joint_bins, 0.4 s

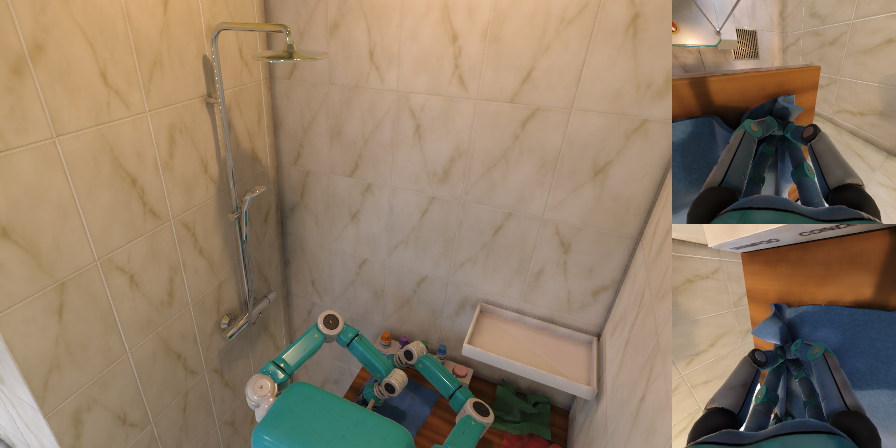R joints 74 28 -57 86 -92 67 20, 492 46 27, 0 59 -81, -71 -57 -41, 2, tips 0 -2 123, 7 0 120, 0 13 124, -6 0 128. L joints 110 14 -95 97 -72 99 -125, 336 55 24, 1 57 -82, -71 59 40, 3, tips 0 4 124, 6 0 121, 0 -13 124, -6 0 128. Torso joints 331. Base. Camera -615 -357 1357, 77 42 -49, 47 -88 0

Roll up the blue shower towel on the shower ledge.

128 128 128 128 128 128 128 30 128 106 136 146 128 138 128 149 139 93 128 141 128 128 128 128 128 128 128 30 128 151 137 150 128 139 128 106 140 93 128 142 128 128 128 128
